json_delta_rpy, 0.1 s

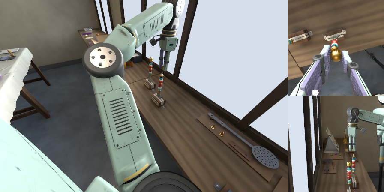R 745 206 1068, 0 -1 -100, -73 -68 1, 23. Base. Camera 228 41 1337, 64 36 -68, 49 -87 0

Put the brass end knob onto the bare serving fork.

{"arm": {"grip": 0.10}}
